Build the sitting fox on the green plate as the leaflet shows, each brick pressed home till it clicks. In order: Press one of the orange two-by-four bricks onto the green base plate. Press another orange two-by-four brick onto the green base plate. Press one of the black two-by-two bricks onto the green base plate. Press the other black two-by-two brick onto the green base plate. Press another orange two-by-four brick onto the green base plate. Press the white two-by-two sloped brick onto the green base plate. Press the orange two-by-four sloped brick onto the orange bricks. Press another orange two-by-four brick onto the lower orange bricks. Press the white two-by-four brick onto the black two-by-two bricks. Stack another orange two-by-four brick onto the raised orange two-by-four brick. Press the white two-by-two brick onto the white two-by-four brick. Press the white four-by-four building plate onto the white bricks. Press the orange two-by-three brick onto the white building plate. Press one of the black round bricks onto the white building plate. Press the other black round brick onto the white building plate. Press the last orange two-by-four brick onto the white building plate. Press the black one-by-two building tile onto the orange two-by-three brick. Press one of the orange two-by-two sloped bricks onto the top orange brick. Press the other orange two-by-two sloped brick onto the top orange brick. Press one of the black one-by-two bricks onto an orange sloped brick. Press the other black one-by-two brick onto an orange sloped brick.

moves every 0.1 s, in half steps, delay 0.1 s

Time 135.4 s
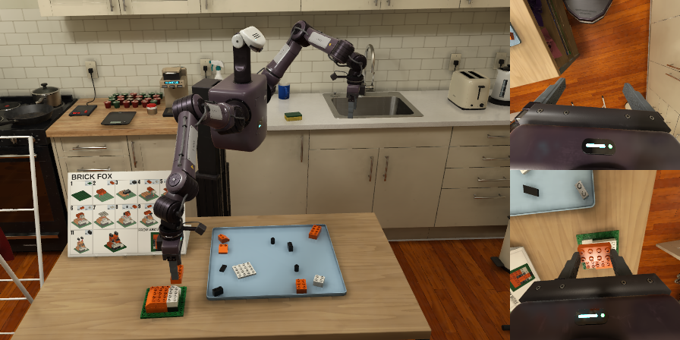C526 R433719526500600500504500400056e446619601 L600661714500600500530500595110e551588775

R450526476
R470528486
R486526496
R496520502
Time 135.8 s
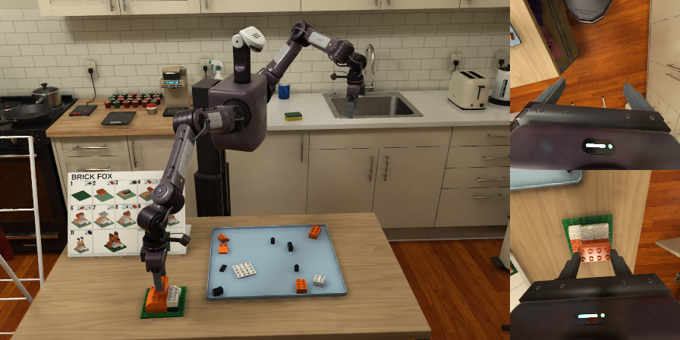C526 R426725522500600500504500400056e446627598 L600661714500600500530500595110e551588775

R500516504500498500500
R498508504
hold
hold
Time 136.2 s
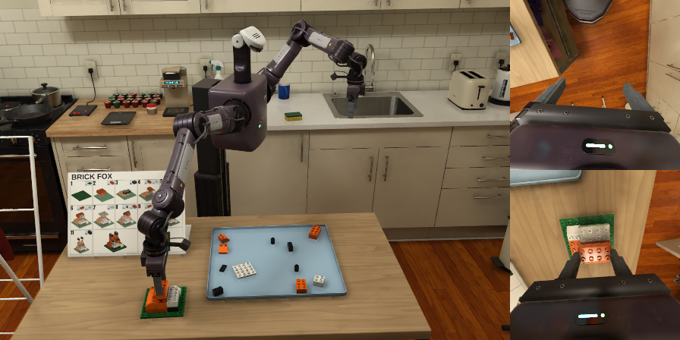C526 R426728522500600500505500400056e446629597 L600661714500600500530500595110e551588775

R500498502
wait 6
R498500504
R498502502
R498504502
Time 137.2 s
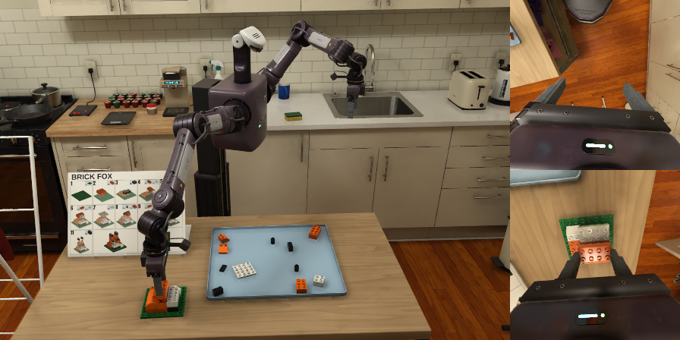C526 R426728522500600500505500400056e446629597 L600661714500600500530500595110e551588775

R498504502
R500506504
R500508504
R500510504
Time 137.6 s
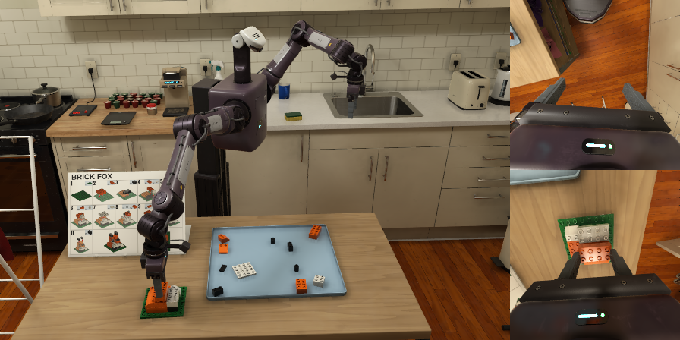C526 R426730522500600500505500400056e446630597 L600661714500600500530500595110e551588775

R498514504
R498518504
R498522504
R500526504
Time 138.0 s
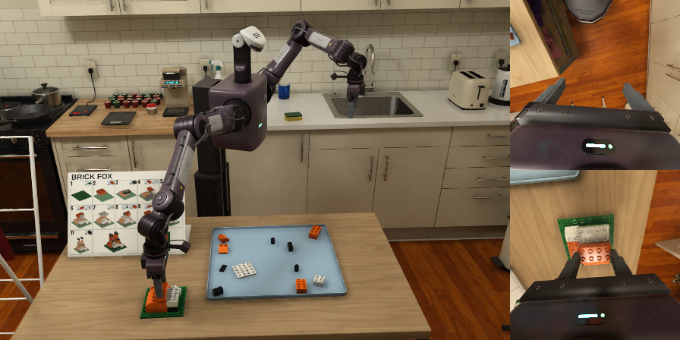C526 R426730522500600499505499400056e446631597 L600661715500600500530500595110e551588775

R500528504
R500528504
R500530504
hold
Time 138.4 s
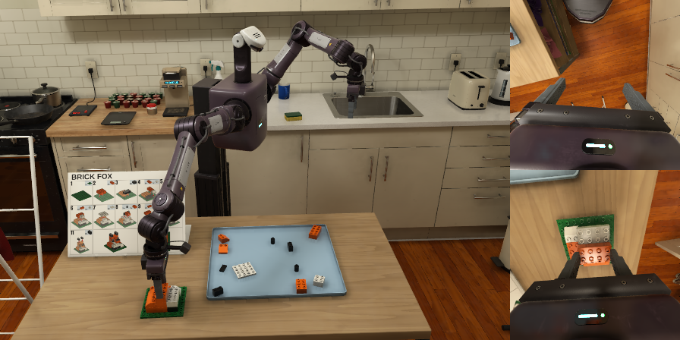C526 R426731522500600499505499400056e446632596 L600661715500600500530500595110e551588774

hold
hold
R500514504
R500498504502500500510
R500496504502500500508
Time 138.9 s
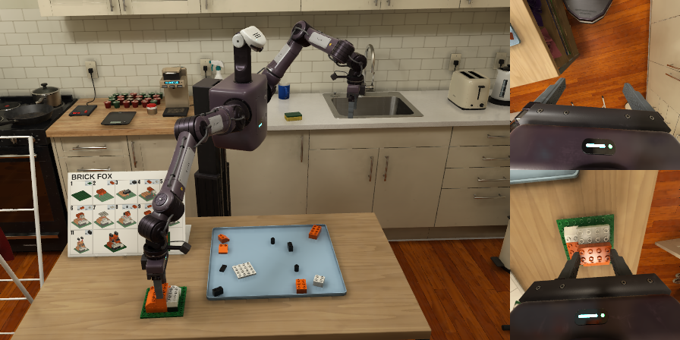C526 R426731522500600499505499400056e446631597 L600661715500600500530500595110e551588774

hold
hold
hold
R498496504
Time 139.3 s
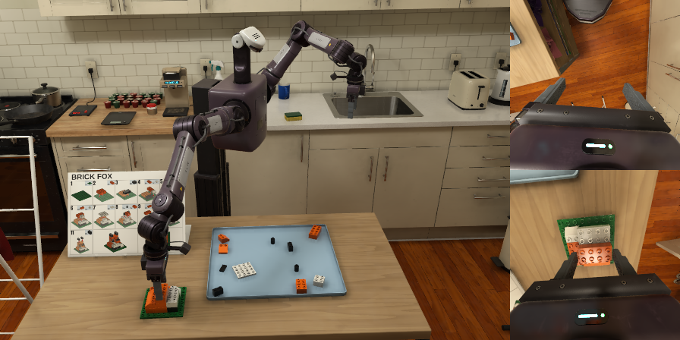C526 R426731521500600500505500400064e446631597 L600661714500600500530500595110e551588775

R498496504
R498486502
R502474504
R518460508500504500500
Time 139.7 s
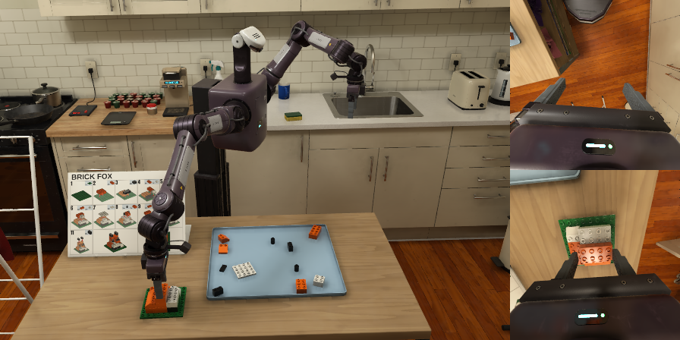C526 R426729521500600500505500400064e446629597 L600661714500600500530500595110e551588775

R540454512500506500480
R568468517500508500500e508468508
R590488521500508498500
R600498521500508498500
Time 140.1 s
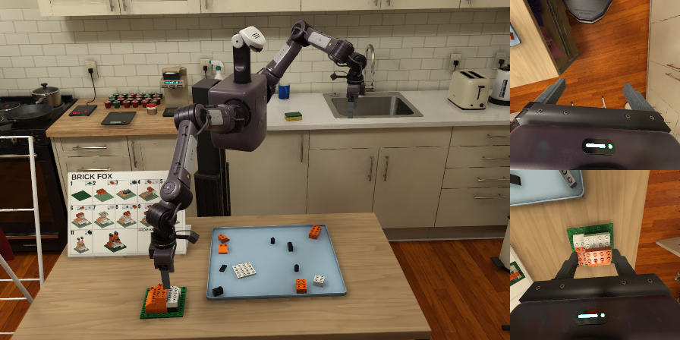C526 R438722524500600500500500400064e447621599 L600661715500600500530500595110e551588775

R600502521500510500500
R602502523500510500500
R602502525500510500500
R602504525500510500500
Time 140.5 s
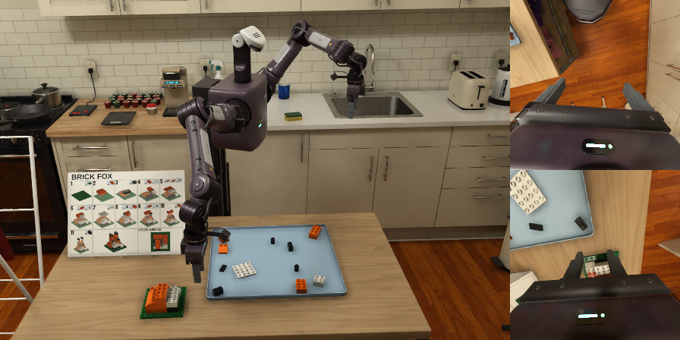C526 R460722528500600500493500400044e451618599 L600661714500600500530500595110e551588775

R602504523500510498500
R602504523500510498500
R600502523500508500500
R600502523500508500500
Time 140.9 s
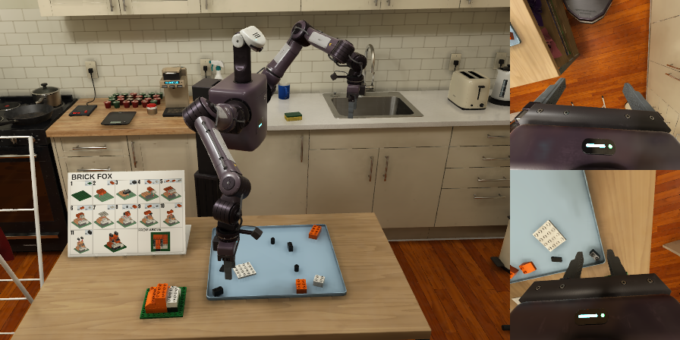C526 R483723533500600500485500401044e457620597 L600661714500600500530500595110e551588775

R600502523500510500500
R602502523500510498500
R602502523500510498500
R602500523500510498500
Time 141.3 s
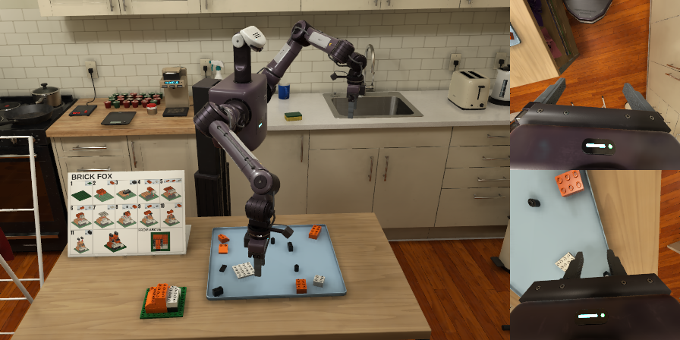C526 R503724536500600500479500402044e464622595 L600661714500600500530500595110e551588775

R602500523500508498500
R602502523500508498500
R600504525500508500500
R594510523498508500500
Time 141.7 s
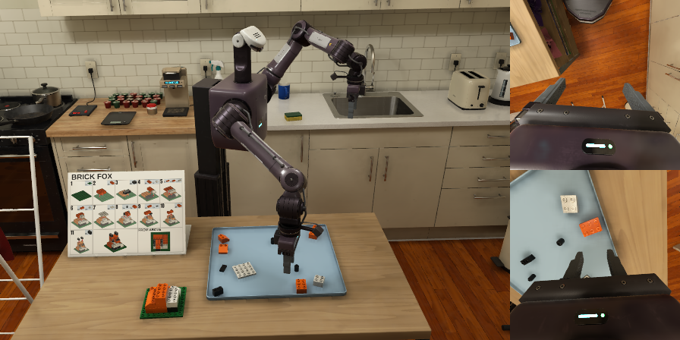C526 R529725541500600500471500404044e484623595 L600661714500600500530500595110e551588775

R584516521498508498500
R564528517500508498500
R546538512500506498500
R522538508
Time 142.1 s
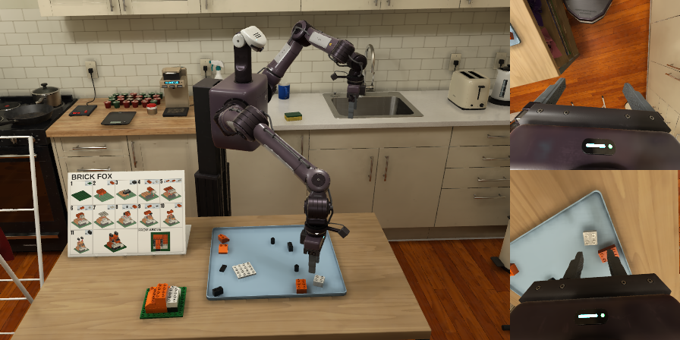C526 R545730544500600500466500406044e495627596 L600661715500600500530500595110e551588775

R504526504
R498512502
R496502502500502500500
hold
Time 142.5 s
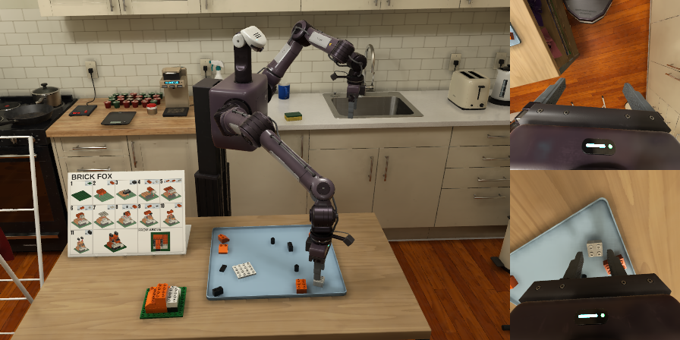C526 R548736545500600500465500406044e498631597 L600661714500600500530500595110e551588775

hold
hold
R498496502
hold
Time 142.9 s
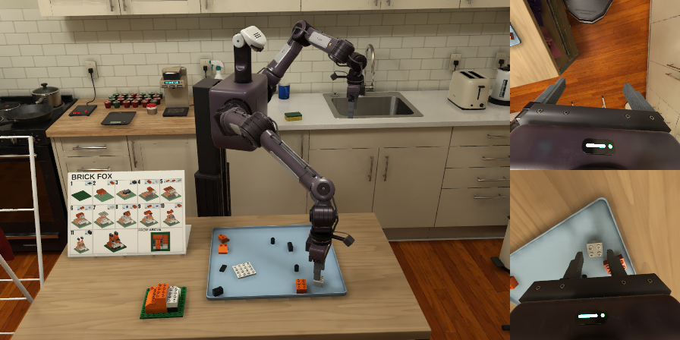C526 R548736545500600500464500407044e499631597 L600661714500600500530500595110e551588775

hold
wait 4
R498506504500498500500
R500516504
R502522502498498500500e522508508
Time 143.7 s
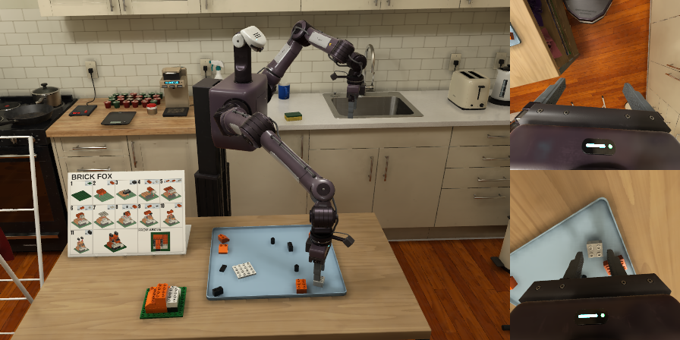C526 R548738545500600500465500406044e499631597 L600661714500600500530500595110e551588775

R500524502e530498514
R500520504e536496518
R498514504e536494520
R496506504e522496514
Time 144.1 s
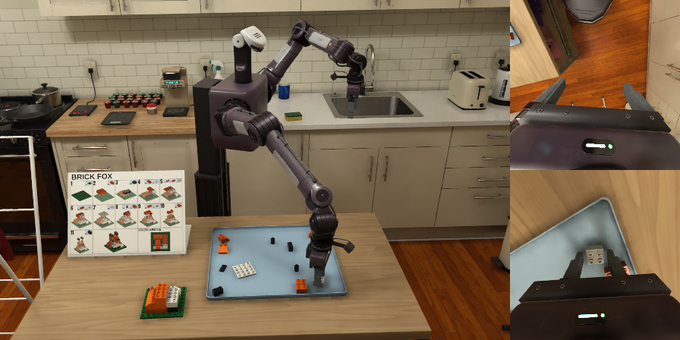C526 R548743545499600500465499406044e506630600 L600661714500600500530500595110e551588775

Re510504504
hold
R500496502500500498460
R498496502500500500460
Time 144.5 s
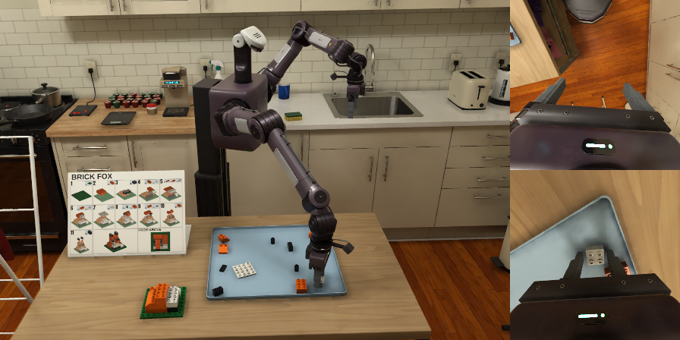C526 R548744545500600500465500406044e506630600 L600661714500600500530500595110e551588775

R498496502500500500460
hold
R498498504500500500464
hold
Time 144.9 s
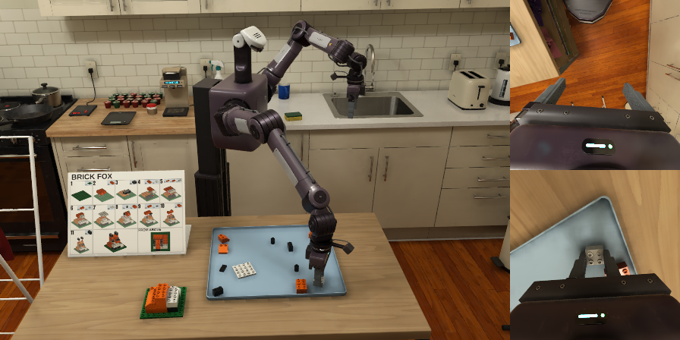C526 R548744545500600500465500406030e506630600 L600661714500600500530500595110e551588775

hold
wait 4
R498484502
R498470502
R496448502500498500500
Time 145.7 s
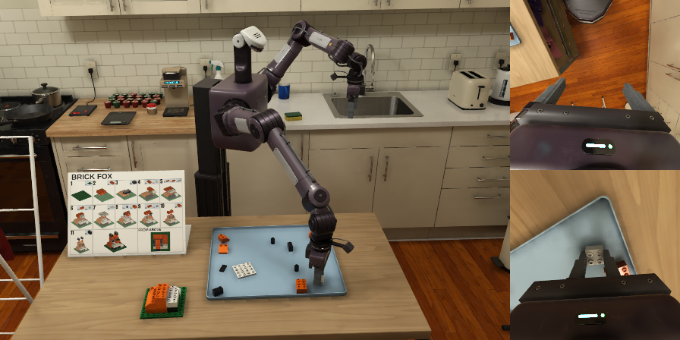C526 R548742545500600500465500406030e506629601 L600661714500600500530500595110e551588775

R484434502500496500500
R458438494500494500500
R428454489500492500500
R408472485500490500500
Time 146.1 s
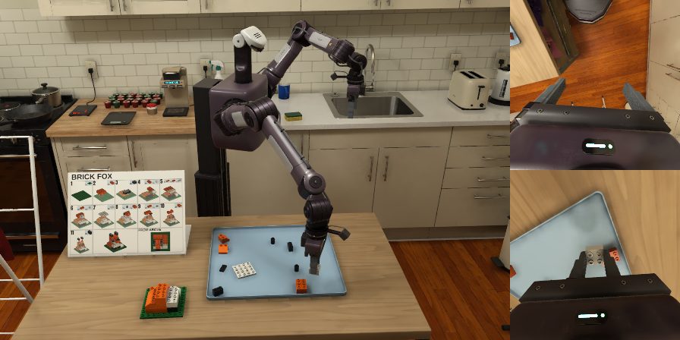C526 R539729543500600500470500405030e499617602 L600661715500600500530500595110e551588775

R398484481500490500500
R394488481500490500500
R394488481500490502500
R396488481500490502500
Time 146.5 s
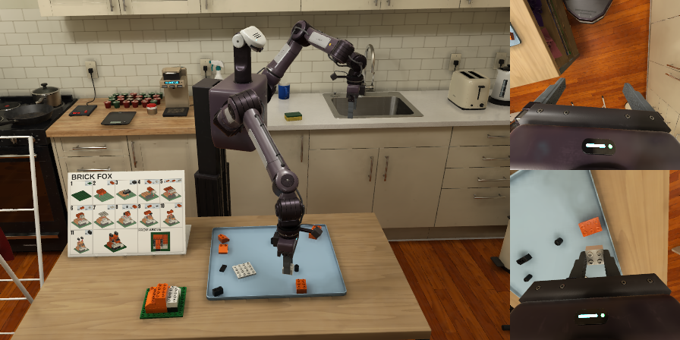C526 R520727539501600500476500403030e489613601 L600661714500600500530500595110e551588775

R396488483500490500500
R394488483500490500500
R394488481500492500500
R394488481500490500500
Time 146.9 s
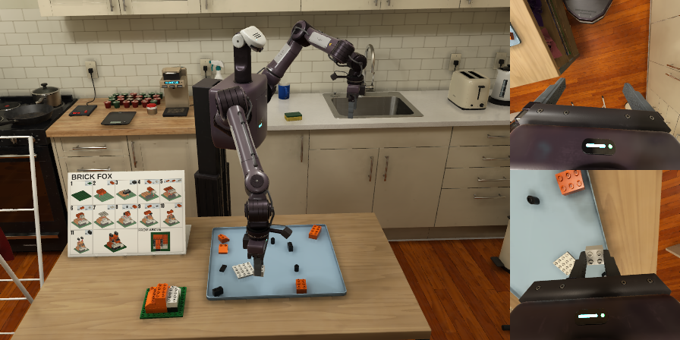C526 R497725535500600500484500401030e479610601 L600661715500600500530500595110e551588775

R396488481500490500500
R396490481500490502500
R396488481500490502500
R396488483500490500500
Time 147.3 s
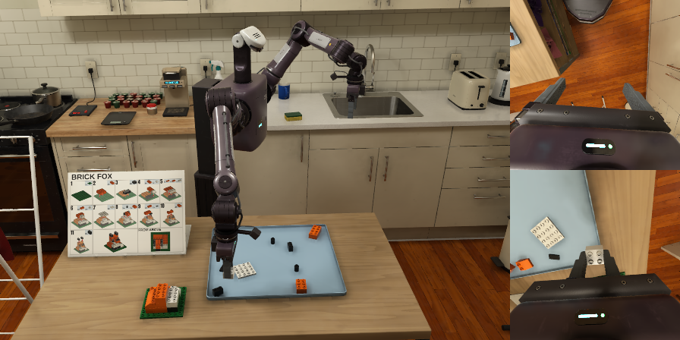C526 R471722529500600501492501400030e469610600 L600661714500600500530500595110e551588775

R394488481498490500500
R396490483498492500500
R402494483500492500500
R412502485500492500500
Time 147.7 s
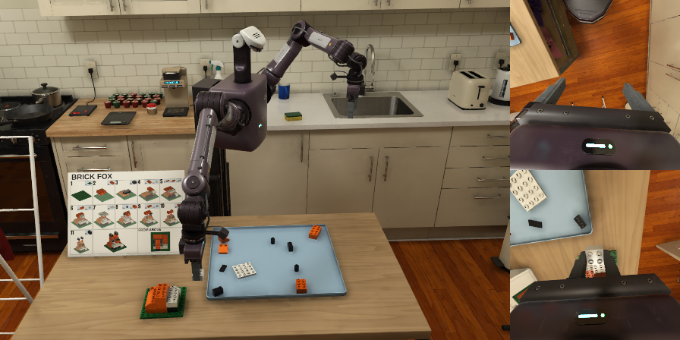C526 R449721525500600500499500400030e461614599 L600661715500600500530500595110e551588775

R424510487500492500500
R444522491500494500500
R464532496498494502500
R484532500
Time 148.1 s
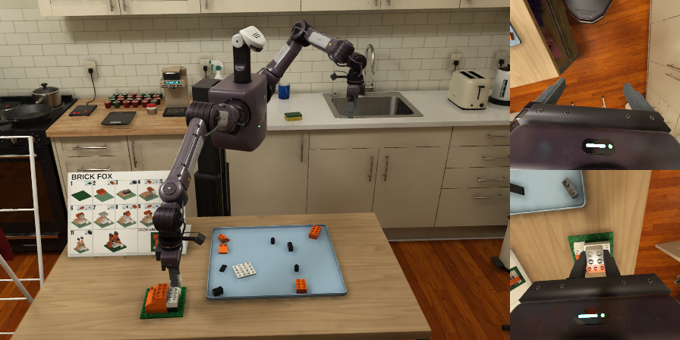C526 R437725522500600501504501400030e456620597 L600661714500600500530500595110e551588775

R494524502
R498518502
R498514504
hold
